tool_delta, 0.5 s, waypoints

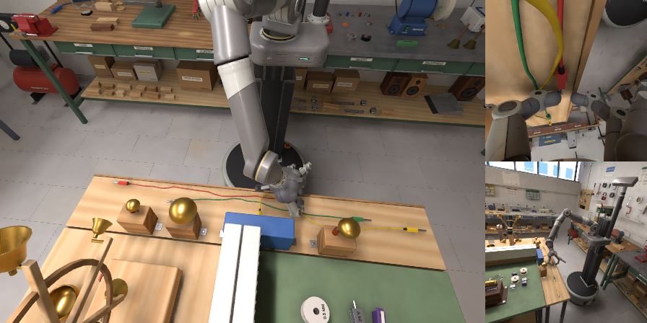R 198 747 400, 56 83 8, 12 -17 98, 15, tips 0 -20 157, 30 124 157, 0 18 160, -30 122 160. Base. Camera 760, -1 80 60, 100 1 0

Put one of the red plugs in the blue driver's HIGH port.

R524497485500500500501t500499500i500501500m500501500r500504496
